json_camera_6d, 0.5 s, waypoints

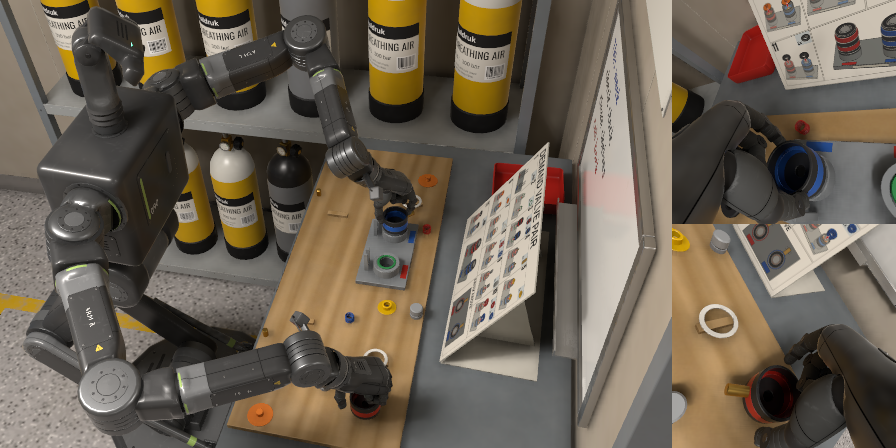R 54 318 1325, 5 71 70, 94 -28 21, 50, tips 15 2 124, 15 91 125, 6 44 74, -10 40 66, -21 39 59. L 136 -22 1629, 5 70 71, -92 30 -24, 35, tips 15 -13 124, 15 -80 126, 6 -45 63, -10 -42 56, -22 -42 51. Base. Camera 2049, -5 -71 -70
{"right": {"position": [0.054, 0.318, 1.325], "rotation": [-0.345, -0.650, 0.677, 0.937, -0.275, 0.214], "gripper": 0.050, "thumb": [0.015, 0.002, 0.124], "index": [0.015, 0.091, 0.125], "middle": [0.006, 0.044, 0.074], "ring": [-0.010, 0.040, 0.066], "little": [-0.021, 0.039, 0.059]}, "left": {"position": [0.136, -0.022, 1.629], "rotation": [0.381, 0.642, -0.665, -0.923, 0.302, -0.237], "gripper": 0.035, "thumb": [0.015, -0.013, 0.124], "index": [0.015, -0.080, 0.126], "middle": [0.006, -0.045, 0.063], "ring": [-0.010, -0.042, 0.056], "little": [-0.022, -0.042, 0.051]}, "base": [0.000, 0.000, 0.000]}

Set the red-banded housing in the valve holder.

{"right": {"position": [0.054, 0.319, 1.327], "rotation": [-0.345, -0.650, 0.678, 0.937, -0.275, 0.213], "gripper": 0.042, "thumb": [0.015, 0.009, 0.124], "index": [0.015, 0.085, 0.125], "middle": [0.006, 0.044, 0.074], "ring": [-0.010, 0.040, 0.066], "little": [-0.022, 0.039, 0.059]}, "left": {"position": [0.136, -0.018, 1.632], "rotation": [0.381, 0.642, -0.665, -0.923, 0.302, -0.237], "gripper": 0.019, "thumb": [0.016, -0.019, 0.124], "index": [0.016, -0.074, 0.125], "middle": [0.006, -0.045, 0.062], "ring": [-0.011, -0.043, 0.056], "little": [-0.021, -0.041, 0.052]}, "base": [0.000, 0.000, 0.000]}
